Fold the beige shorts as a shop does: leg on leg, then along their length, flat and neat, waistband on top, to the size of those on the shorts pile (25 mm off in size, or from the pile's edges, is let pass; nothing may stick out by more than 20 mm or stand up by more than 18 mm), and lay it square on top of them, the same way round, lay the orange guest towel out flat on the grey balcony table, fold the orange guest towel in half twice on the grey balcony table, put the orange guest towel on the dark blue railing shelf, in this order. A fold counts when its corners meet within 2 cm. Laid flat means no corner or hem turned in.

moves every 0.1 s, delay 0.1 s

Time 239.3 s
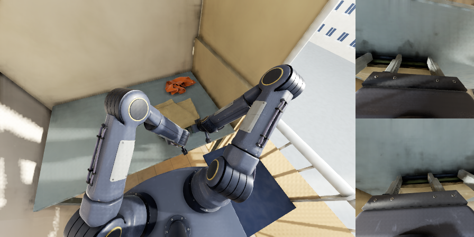C555 R524685365480587544409500459070e576567334 L487685348480587544409500459070e463566311

R498499503500504500500 L497499507501503500500
R499499502500504500500 L497499506501504500500
R499499501500503500500 L497499506500503500500
R499500500500502500500 L497499505500503500500
R499500500501502500500 L497499504
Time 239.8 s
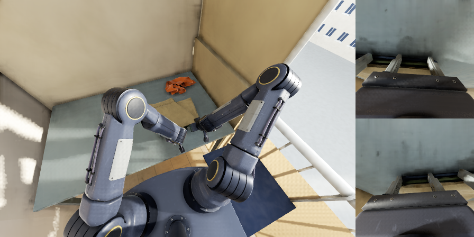C555 R523685367482588545407500464070e574567335 L486685352482587545407500464070e460566311

L497500503500502500500
R500499499500501500500
hold
L500499500
hold
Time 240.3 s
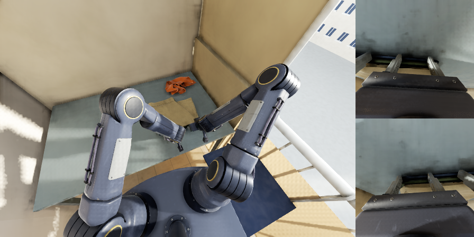C555 R523685367483587546406500466070e574567335 L485685353483587546406500467070e459566312

hold
R501497495 L501498494500500500490
R503495490 L502497489500500499475
R504492488 L501496486501501499500
R503488490500501499504 L498495486501501499460
R502481494499502499500 L487494486500502497500
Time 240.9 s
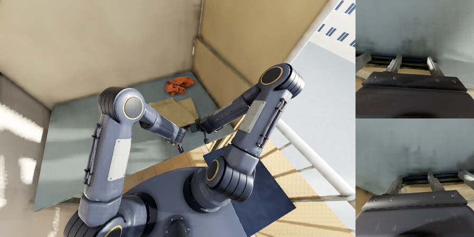C555 R524684364483587546406500466070e575566333 L486684350484587546406501467062e459564310

R501476498498502499507e489471480 L476494486499503495468
R501473500497503499500 L467495485499503494500
R501474501498503499504 L464497485500502494481
R500478503498503499500 L467498486500502494500
R500483505497503499503 L474499490499503493500
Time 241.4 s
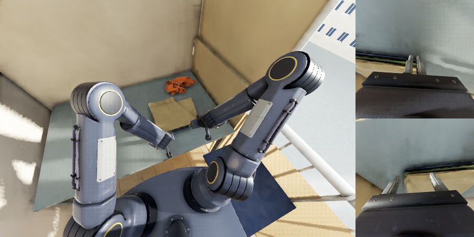C555 R526671363487589543404500471081e568550322 L473682343494589546405509471002e446558308

R497488512497504500500 L477500498499503493500
R493490521497505500503 L477500506499503493500
R489492530497506499500e482500509 L477501513499503493500
R486493535497506499503 L478501519499503493500
R486495536496506499500 L481501522499503493500
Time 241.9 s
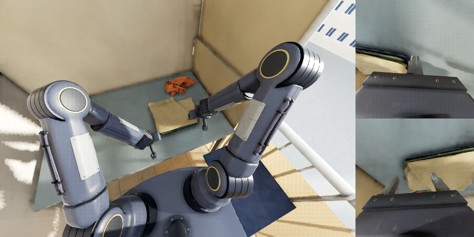C555 R523664373492591539402500479087e557544320 L460682344508589544405521476000e424558306

R487496535496506499503 L485501523499502493500
R487498533497505500500 L488502523499502494500
R488499531498504500500 L492502523500502496500
R489499530498504500500 L494503524500501497500
R489499530498505500505 L495503524500501496500
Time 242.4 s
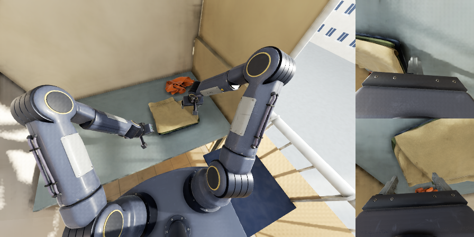C555 R516663392496594534401500489093e556552331 L452683356520588542407531480000e415561306

R490499531498505500500 L495504525500501496500
R489499531497504500500 L496504524499501497500
R489499531497504500500 L499503523499501497500
R490499530498505500500 L501502521500501496500
R491500525498505500500e484519516 L502501516
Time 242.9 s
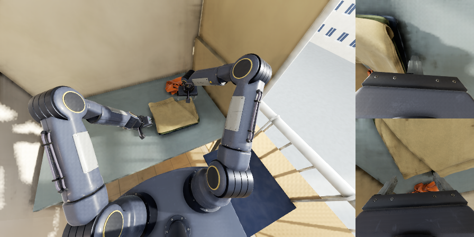C555 R510663409499596528400500497098e552563341 L450685370527588540409537481000e418566310

R493501520498504500503 L504500513
R495502514498504500500 L506500509
R497502509 L505499506
R498501505500501500500 L505499503
R498501503 L506499502
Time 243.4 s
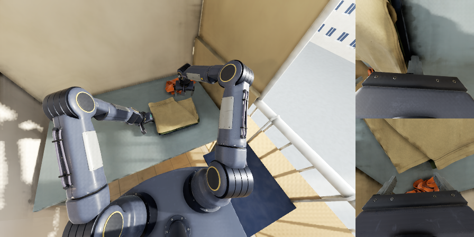C555 R507665420501597524400500505101e546571347 L452686377529587540410539482000e422569313

R499501502 L507500502
R499501502 L507500502
R499501502 L509499503
R499501502 L509499502
R500501502 L508499502
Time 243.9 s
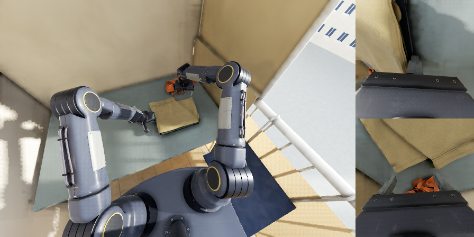C555 R507666422501597524400500505101e545574349 L456686379529587540410539482000e426569314

R499501501 L506499502
L505499501
R500500500 L503500500
hold
R500499499
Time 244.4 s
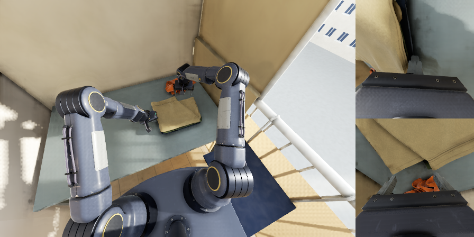C555 R506666423501597524400500505101e545575349 L458686380529587540410539482000e429569315

hold
hold
L498499498
L494498497
R500500498 L489497495
L487495495500500500514
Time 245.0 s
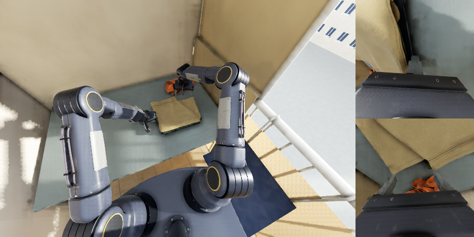C555 R506666423501597524400500505101e544575349 L457686379529587540410539482000e428569314

R499500498 L488491497499499502509
R499500498499501500500 L492487500498498503517
R500500497 L496481503498498504500
R499500497500501500503 L495476506498498506527
R499499497500502500500 L495474507498499506500e541487493
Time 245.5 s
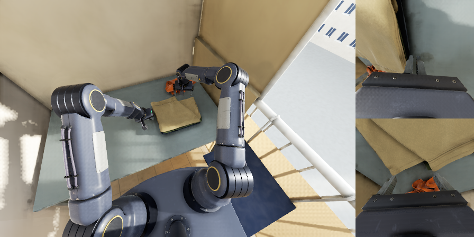C555 R506667422501597523400500506101e544575349 L452680379525589539409535479008e432563311

R499500498499502500504 L495475508497498506520e538491493
L494481509497498506500e531498496
R499500498 L494487509497498506506
R499500497500501500500 L497491511497498505500
L501494515498499505506
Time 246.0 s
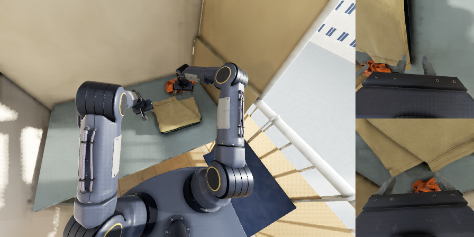C555 R505667421502597522400500509105e544575349 L449668385512593534406522474042e451559308

R499500498500501500500 L504496518498499504500
R499500498499502500500 L507496520497498504506
R499500498 L510496522497498505500
R499500498500501500500 L512497522498499505506
R499500498500501500500 L512497523498499504500
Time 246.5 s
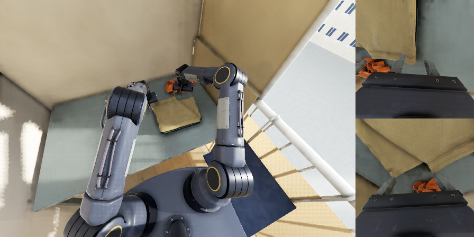C555 R505668421502598521401500511105e543575350 L452667395504595529405513471054e462568312

R499500498 L512497523498499504505
R499501498500501500500 L511498521498498504500
R499502498500502500503 L510499518497498504505
R499502498 L508499515498499504500
R499503498 L507501512499499503500
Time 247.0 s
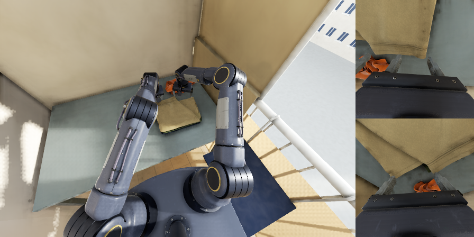C555 R505669420503598521401500514106e543576350 L459666408495597524406503467070e466583318

R499506497 L505510509499499502500
R499510498 L504519507
R500514498 L502523504
R500515499 L501522501
R500514498 L500518499
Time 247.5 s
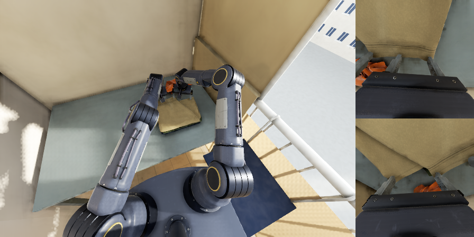C555 R505675420503598521401500514108e542578351 L462674412492597522406500466070e465596322

R500513498 L500514498
R499510499 L500510498
R499507499 L499507498
L499506498
hold
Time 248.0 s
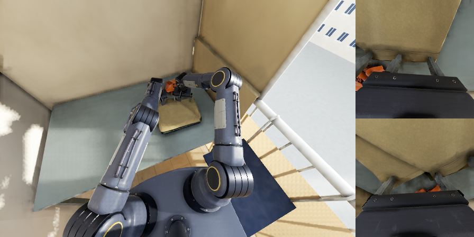C555 R505680420502598522401499514108e542581353 L462679413492597523406500467070e465600324

R499503499499500499500
hold
hold
R500499499 L499501498
R500494499e496496499 L499496498
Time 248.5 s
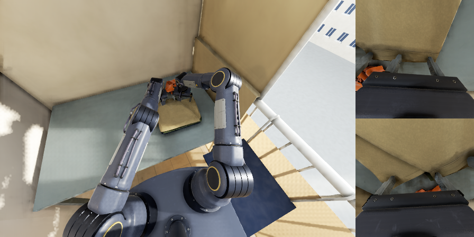C555 R505680421502598521401499514108e542582353 L462679413492597523406500467070e464600324

R499487499 L499488498
R499480498501501500495 L499480497
R500477499501503502500 L498475495501498498500
R500475501502506505485 L496474493502494496500
R500475504503509507500 L490475487504491494500e505465489
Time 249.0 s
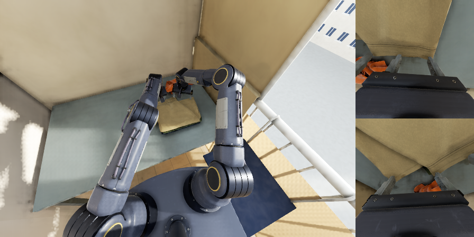C555 R505672420501598522401497517108e542577350 L461671411493597523407502464070e465594322

R501476508504511509477 L485477481504489492500
R502479511505513511500 L482480476504488492500
R502484512505513511494 L482486475504488492500
R502490512505512511500 L483491477504487492500
R500495511505512511496 L484496480504487491500
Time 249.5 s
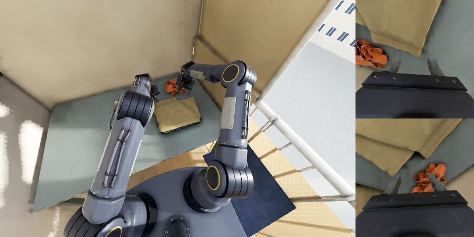C555 R506661426489595531410478537077e548572347 L453661401502595530418519446070e465573314

R500498510505513511500 L486499482504488491500
R499498510505513511495 L485499482504488492500
R500498510505512510500 L486499483504487492500
R500498510505512510496e500500500 L487499483504487492500
R499499510505512511500e498500501 L487500484504488492500
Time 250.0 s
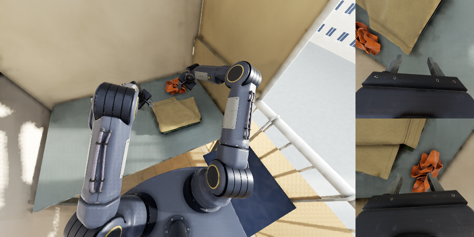C555 R506660432479588543428457554064e552572347 L446661392508592539438535430070e458561308

R499500510505512511495e499502501 L487501484504488492500
R500501511505512510500e498504502 L488501485504488492500
R499501511505513510496e498505503 L488501486504488492500
R498502511505513511500e496505504 L488502486505488491500
R499502510505512511497e492503504 L488503487505488491500
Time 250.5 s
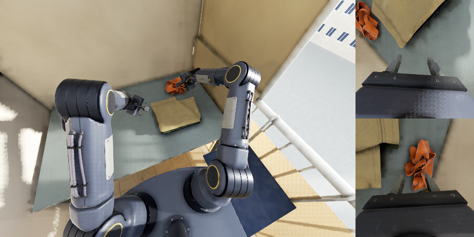C555 R506661438475580555450441563055e552572347 L440661385512587548459548422070e446553304

R499503509504510509500 L489503488504490493500
R499503508503508507500 L492503490503492494500
R499502506503506505500 L495502493502494496500
R499500503502504503500 L497501496501496497500
R499499500501502502500 L499500497
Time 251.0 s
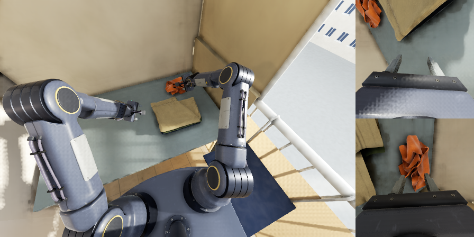C555 R506663444473571565472430566052e548574348 L435663379513582556480557420070e427552300

hold
R501499499 L500500499500500500500
L500500499
R500499499
hold
R500500500501500500497
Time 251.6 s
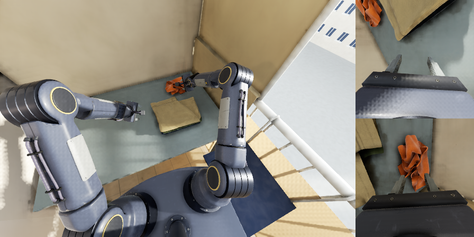C555 R506663444473571565474429566052e547574348 L435663379513582556481557420070e425552300

R501500501501499500500 L500499499
R502502503502497501500
R504504505503496502500
R505505508504495502500
R504505510506494503500
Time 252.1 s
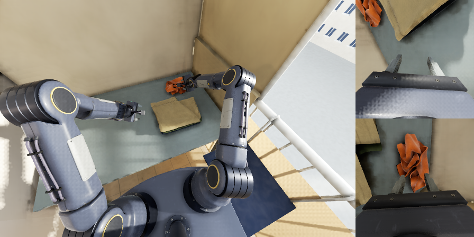C555 R507665446469568567472427562050e551577350 L435663379513582556481557420070e425552300

R503507510506493503494
R502507511506492503500
R500506511506493503500
R498507510506494503500
R495507509505495503500
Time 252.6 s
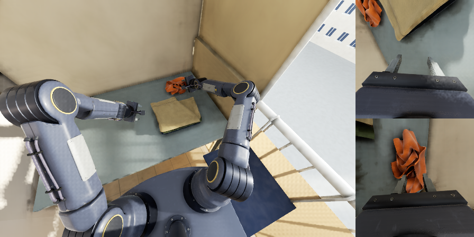C555 R508669453457559569469419550043e566596351 L435663379513582556481557420070e425552300

R495507509503497502500
R495507509502498502497
R494506508502498501497
R496505505502498501500
R497503503
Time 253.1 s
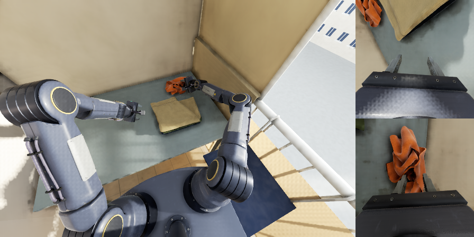C555 R505673458451554569469416544040e569614352 L435663379513582556481557420070e425552300

R499501502
hold
hold
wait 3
R499498498
hold
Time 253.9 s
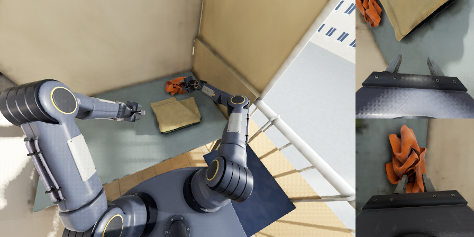C555 R505674459450553569469415543040e568618352 L435663379513582556481557420070e425552300

hold
hold
R499499500
R498499501
R496499502
R496499504
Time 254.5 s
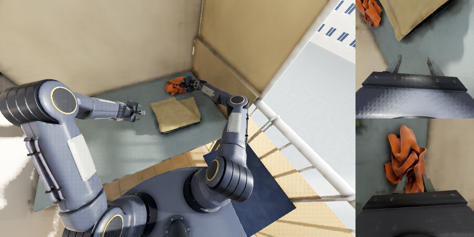C555 R505674460451553569469415543040e567618352 L435663379513582556481557420070e425552300

R495499506
R494500507
R494500507
R494500507
R496499506
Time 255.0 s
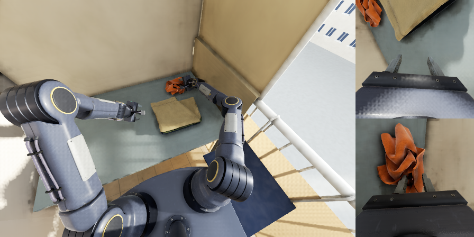C555 R502675464450553569469415543040e562622354 L435663379513582556481557420070e425552300

R496499504
R497499503
R498499501
R498499500
hold
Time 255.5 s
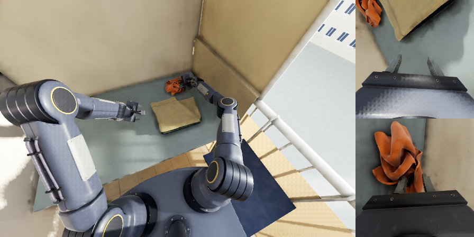C555 R500675466450553569469415543040e557624355 L435663379513582556481557420070e425552300

hold
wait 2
R499496498503500502496
R497493498505500504488
R495492500506500504500
R494492501506500504480
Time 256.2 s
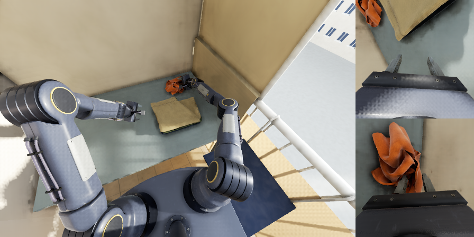C555 R500674466449549571471413540040e558626354 L435663379513582556481557420070e425552300

R493494501505500503500
R494496501504500503494
R495497501
R498499500
R498498499
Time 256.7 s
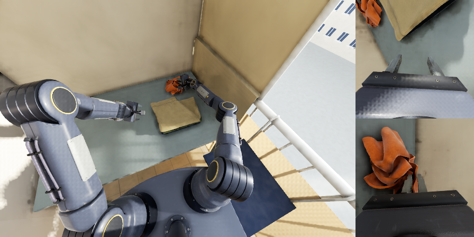C555 R497672468447541574476409533014e558631353 L435663379513582556481557420070e425552300

hold
R499498498500500500493
R500499498500500500493
R500499499500500500495
hold
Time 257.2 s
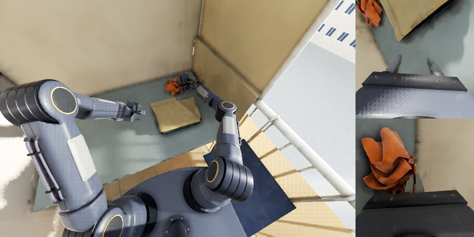C555 R497672468446541574476409533004e557631354 L435663379513582556481557420070e425552300

R499498498
hold
hold
hold
R500495498
R500491498500500499500
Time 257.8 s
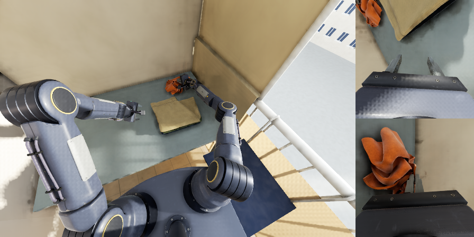C555 R497672468446541574476409533003e557631354 L435663379513582556481557420070e425552300

R500485497499501498500
R499481496497502498500
R499476496497502498500
R499471496497502498500
R500469496497502498500e497460501
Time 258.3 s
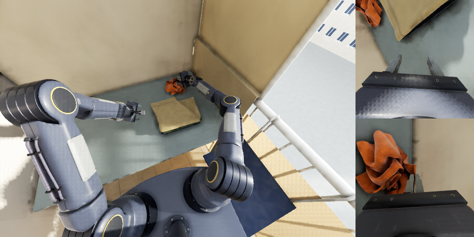C555 R496664467449544574475410537003e560619355 L435663379513582556481557420070e425552300

R499469496497502498500e495463500
R499470496498502498500e496471499
R499469496498502499500e496473498
R500469497498502499500e494473497
R499469497498502499500
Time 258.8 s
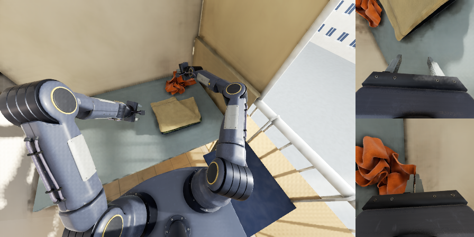C555 R497648466454549574474413542003e559600354 L435663379513582556481557420070e425552300

R499469497498502499500
R499469496498502499500
R499469496499502499500
R498469496
R499469496500501499500
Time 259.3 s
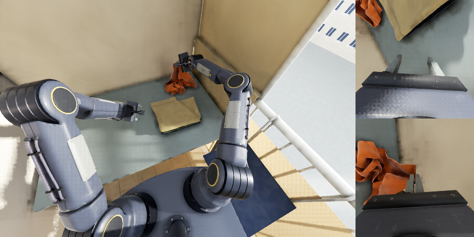C555 R496631465457552574474415545003e556587352 L435663379513582556481557420070e425552300

R499468496500502500500
R498468496
R499469496501501500500
R499469496501501500500
R498468496501502501500
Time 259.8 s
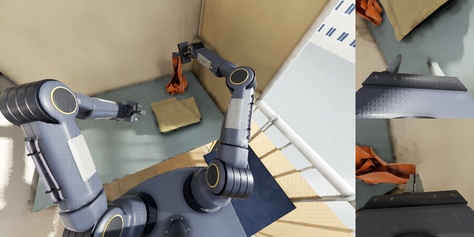C555 R496615463459552575475415546003e555578349 L435663379513582556481557420070e425552300

R498469495e493486495
R499469495501501501500
R498473496501501500500
R499478497
R499484497500501500500
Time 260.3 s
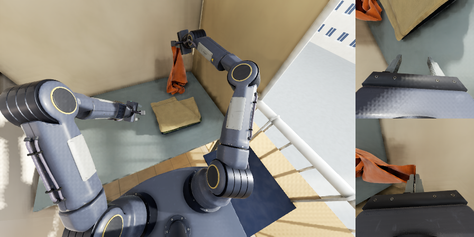C555 R495599462460550577477414545003e553571346 L435663379513582556481557420070e425552300

R499489497
R500494498
hold
hold
R500499498
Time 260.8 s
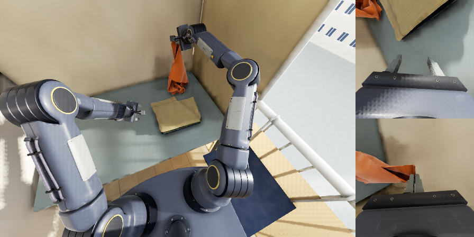C555 R495594461461550577477414545003e552570345 L435663379513582556481557420070e425552300

hold
hold
hold
hold
hold
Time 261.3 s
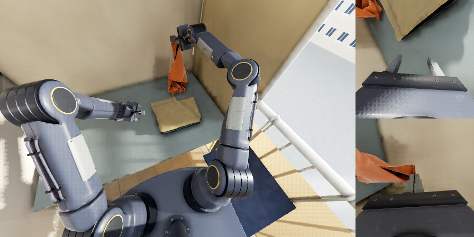C555 R495594461461550577477414545003e552569345 L435663379513582556481557420070e425552300

hold
hold
hold
hold
hold
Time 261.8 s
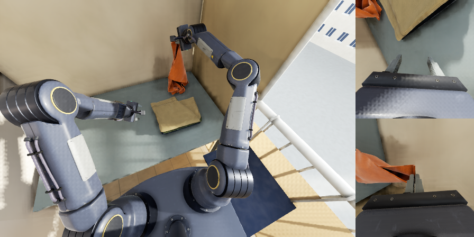C555 R495594461461550577477414545003e552569345 L435663379513582556481557420070e425552300

hold
hold
hold
R499494498501500501500
R499489498502500501500
R500482498503500502500
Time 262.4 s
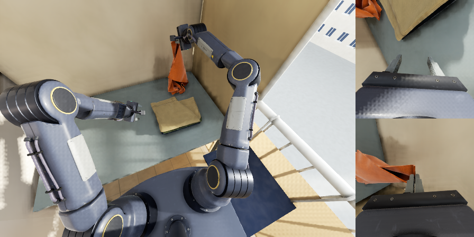C555 R495593461460549577478413544003e552569345 L435663379513582556481557420070e425552300

R499476498505500502500
R499469497506500503500
R497464496507500504500
R497463495507500504500
R496462495507500504500
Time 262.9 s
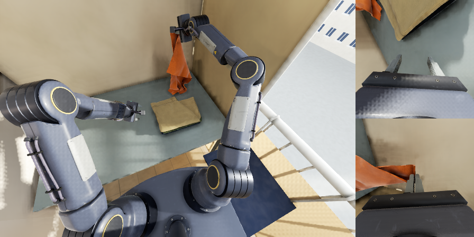C555 R494578460458539582482408535003e553566343 L435663379513582556481557420070e425552300

R495461495508500504500
R495463495508500504500
R495463494508500504500e495491495
R494464494507500503500
R492464493507499503500
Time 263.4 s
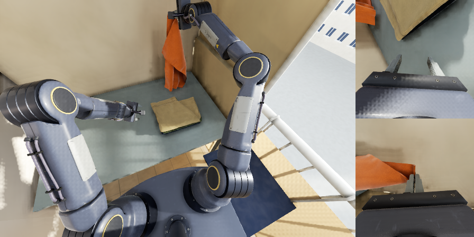C555 R492559458456525586489403522003e552561339 L435663379513582556481557420070e425552300

R490465492507498504500
R489466492507498504500
R487466491508499504500
R485467489508499504500
R484467488507498504500
